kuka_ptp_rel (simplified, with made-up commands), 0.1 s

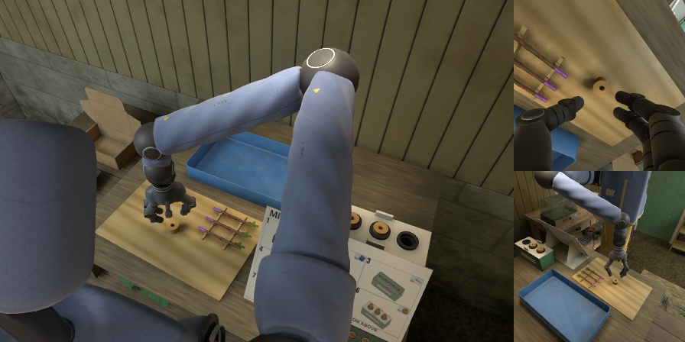R joints 100 5 -113 112 -62 -10 84, 618 171 99, 17 11 -98, -37 93 4, 51, tips 0 -38 177, 15 36 178, -15 36 178. Torso joints 796. Base. Camera -39 -230 1068, 67 13 -74, 18 -98 -1

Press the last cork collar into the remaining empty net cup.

GRIP(51.3)
